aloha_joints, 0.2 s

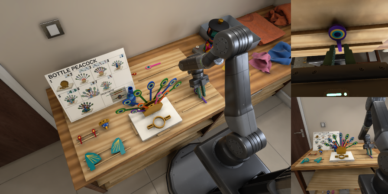R joints 3 49 91 -2 80 -2, 403 -88 36, -64 0 -77, 0 -100 0, 21. Torso joints 377. Base. Camera 62 513 944, 46 -27 -85, -48 -88 2
[0.046, 0.861, 1.584, -0.030, 1.391, -0.033, 0.19, 0.377, 0.000, 0.000, 0.000]

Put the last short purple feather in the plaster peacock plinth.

[0.046, 0.862, 1.588, -0.030, 1.384, -0.033, 0.19, 0.377, 0.000, 0.000, 0.000]
